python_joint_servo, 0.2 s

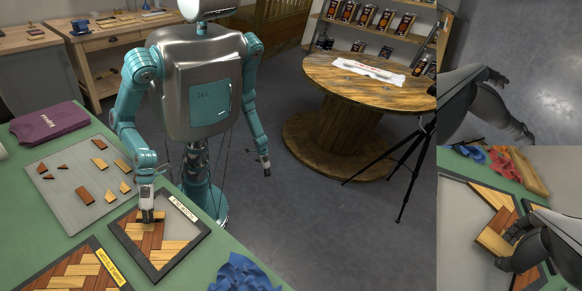R joints -25 16 8 123 -3 -64 36, 305 -366 849, 0 -1 -100, 87 -50 0, 32, tips 15 22 125, 24 68 126, 7 69 125. L joints -15 14 0 55 1 -20 -1, 152 391 575, -34 24 -91, -94 -1 34, 96, tips 15 12 123, 21 -106 124, 4 -106 125. Torso joints 415. Base. Camera 854 -474 1680, -61 44 -66, 54 84 7
right.servo_j([-0.442, 0.278, 0.139, 2.140, -0.058, -1.115, 0.630])
right.gripper.move(0.032)
right.move_thumb(0.015, 0.022, 0.125)
right.move_index(0.024, 0.068, 0.126)
right.move_middle(0.007, 0.069, 0.125)
left.servo_j([-0.260, 0.244, 0.000, 0.952, 0.009, -0.343, -0.009])
left.gripper.move(0.096)
left.move_thumb(0.015, 0.012, 0.123)
left.move_index(0.021, -0.106, 0.124)
left.move_middle(0.004, -0.106, 0.125)
torso.move(0.415)
base.move(0.000, 0.000, 0.000)

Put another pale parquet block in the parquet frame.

right.servo_j([-0.477, 0.240, 0.138, 2.135, -0.131, -1.022, 0.655])
right.gripper.move(0.017)
right.move_thumb(0.016, 0.028, 0.124)
right.move_index(0.024, 0.064, 0.125)
right.move_middle(0.007, 0.067, 0.125)
left.servo_j([-0.260, 0.245, -0.001, 0.951, 0.011, -0.341, -0.009])
